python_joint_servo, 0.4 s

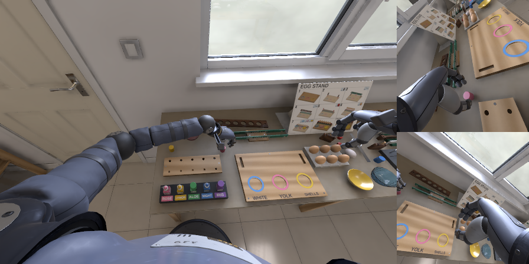R joints 81 93 -74 128 73 -65 39, 439 -381 1142, 0 0 -100, 100 0 0, 29, tips 15 25 124, 23 69 125, 6 69 125, -10 40 66, -22 39 59. L joints 52 16 -76 80 55 -48 1, 530 -61 876, -1 -1 -100, -50 87 0, 40, tips 15 -20 124, 23 -74 125, 6 -74 125, -10 -40 66, -22 -39 60. Torso joints 801. Base. Head 9 53. Camera 124 11 1505, 60 9 -79, 15 -99 0
right.servo_j([1.420, 1.632, -1.297, 2.233, 1.269, -1.138, 0.677])
right.gripper.move(0.029)
right.move_thumb(0.015, 0.025, 0.124)
right.move_index(0.023, 0.069, 0.125)
right.move_middle(0.006, 0.069, 0.125)
right.move_ring(-0.010, 0.040, 0.066)
right.move_little(-0.022, 0.039, 0.059)
left.servo_j([0.915, 0.284, -1.333, 1.392, 0.956, -0.843, 0.015])
left.gripper.move(0.040)
left.move_thumb(0.015, -0.020, 0.124)
left.move_index(0.023, -0.074, 0.125)
left.move_middle(0.006, -0.074, 0.125)
left.move_ring(-0.010, -0.040, 0.066)
left.move_little(-0.022, -0.039, 0.060)
torso.move(0.801)
base.move(0.000, 0.000, 0.000)
head.move(0.155, 0.918)

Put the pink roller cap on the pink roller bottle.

right.servo_j([1.421, 1.631, -1.296, 2.234, 1.269, -1.140, 0.678])
right.move_little(-0.021, 0.039, 0.059)
left.servo_j([0.822, 0.187, -1.296, 1.307, 0.486, -0.908, 0.615])
left.move_thumb(0.016, -0.019, 0.124)
left.move_middle(0.006, -0.075, 0.125)
left.move_little(-0.021, -0.039, 0.060)
